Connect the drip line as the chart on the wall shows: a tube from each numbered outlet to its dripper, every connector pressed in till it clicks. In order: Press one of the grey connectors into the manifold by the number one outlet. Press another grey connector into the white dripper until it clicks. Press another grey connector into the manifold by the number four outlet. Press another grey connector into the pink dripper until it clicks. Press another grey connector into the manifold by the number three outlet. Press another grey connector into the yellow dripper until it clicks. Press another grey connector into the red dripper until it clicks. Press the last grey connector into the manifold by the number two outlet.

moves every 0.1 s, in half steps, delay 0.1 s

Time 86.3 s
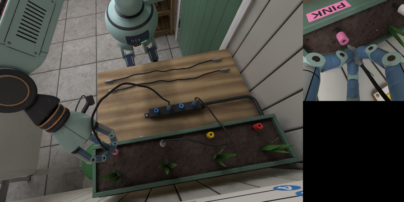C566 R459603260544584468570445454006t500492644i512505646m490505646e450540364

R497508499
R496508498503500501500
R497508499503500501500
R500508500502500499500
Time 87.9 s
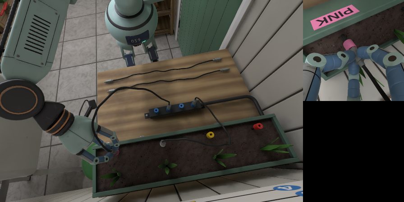C566 R458609260545584469570445454005t500495643i512507646m490507646e449543362

R501500497t500515489i470482477m528482477
Rm528483477
Rt500516489
Ri470484477
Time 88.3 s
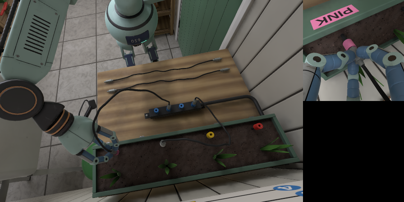C566 R459609259545584469570446453005t500494643i512506646m490505646e449543362

hold
R500502500
R500500500
hold
R500500500
Ri470485477m529486478
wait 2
R498498501t500510494i480490488m519491488
R497494502t500502499i496498498m503498498
R495492503t500498500i501501500m499501500
R491486505t500497500i503502500m497502500
R482478509t500491501i506504500m493504500
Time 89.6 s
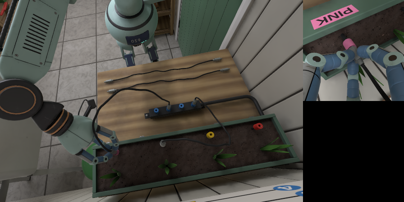C566 R458609260545584470570446453008t500493643i514507647m488506646e449543363

R470472513t500485503i510507500m488508500
R458464527t500486503i507505500m491506501
R449458544t500490502
R447454571502498503500t500495501
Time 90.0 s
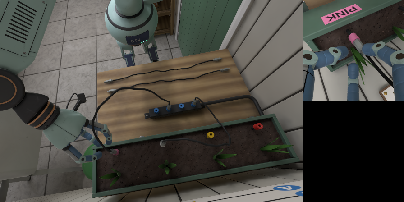C566 R452603263544584469570446453030t500480645i522512647m479512646e446538366

R452460596503494512500t500497500
R471474612509486534500
R492488619516478554500t500499500
R511502612517472564500
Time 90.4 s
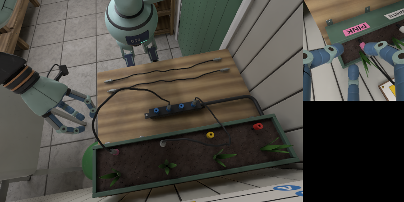C566 R442595283535590473578456456036t500475646i523513647m478513647e448520380

R522514603519470568500
R531524595520472569500
R537532590520472572500
R545542583517470571500
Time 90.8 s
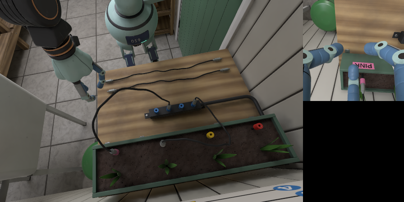C566 R444598307493599488596504472036t500474646i523513647m478513647e461507395

R550552577517470571500
R555566572519472570500
R555578561517472567500
R544582539513476553500
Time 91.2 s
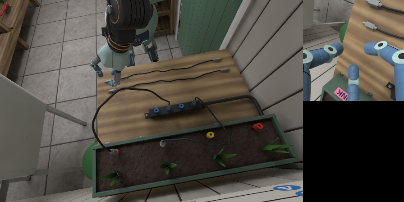C566 R453608325445583492584554496036t500474646i523513647m478513647e472506399

R526578520508484537500
R509564507505492520500
R499542498
R496522498
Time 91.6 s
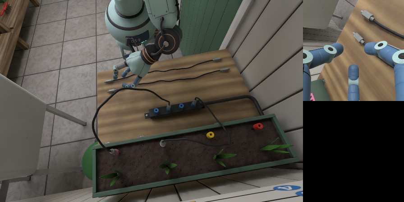C566 R458624330424564489563577510036t500474646i523513647m478513647e483517387

hold
hold
hold
R486510497
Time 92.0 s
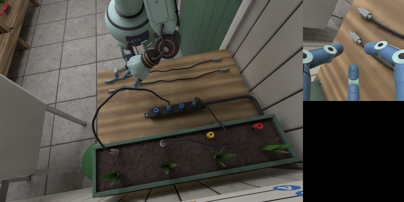C566 R458627330424564489563577510036t500474646i523513647m478513647e484518385

R471520494
R463528492500498500500
R461532493
R464532494499498498500
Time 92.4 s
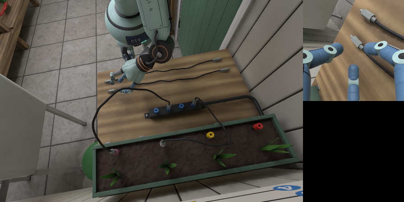C566 R452632328424564488563577511036t500474646i523513647m478513647e482520383

R466530494
R475524496
R483516499
R490510499
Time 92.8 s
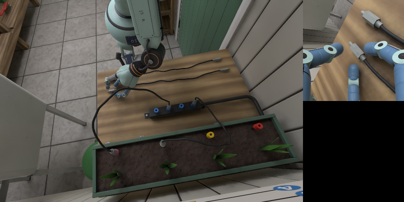C566 R445637327425565488564576511036t500474646i523513647m478513647e480523379

R495506499
hold
hold
R498508501t500505500i495497500m506497500
R498512501t500511500i490494500m511494500
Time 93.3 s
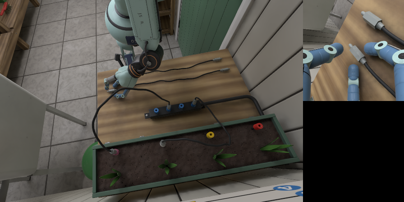C566 R444638327425565488564576511036t500474646i523513647m478513647e479524378

R498512501t500511500i490495500m511495500
Rt500510500i490497500m505499500
Rt500505500i495500500m505500500
Rt500501499i497501499m504500499
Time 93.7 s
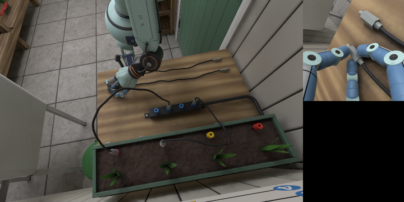C566 R444640327425565488564576511013t500486646i514505646m487505647e480525377

Rt500506496i489496494m513495494
Rt500512492i481492488m520491487
Rt500515491i477490485m524489484
Rt500513492i475490483m525490482
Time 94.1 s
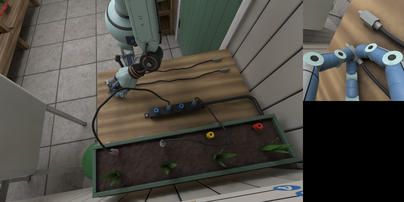C566 R444640327425565488564576511008t500490644i513504646m488503646e480525377

Rt500512493i476492483m525491482
hold
R500498500
R502484499
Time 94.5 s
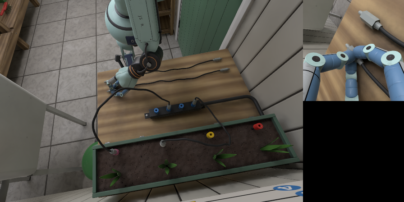C566 R444640327425565488564576511002t500495642i511502644m490501644e480525377

R503462498i476491483m525490482
R509438495505498488500
R514420492508496474500t500510493
R521414485511496461500i477491484m524490483
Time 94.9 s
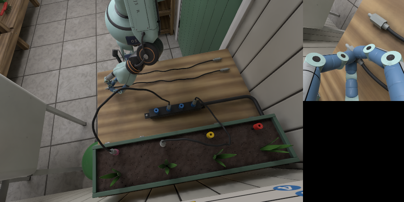C566 R445630326429570488568572513001t500495642i511502644m490501645e478519382

R533416478516494449500
R544420472517494443500
R549434469516494444500t500511493i476491483m525490482
R553446464516492441500m525490481
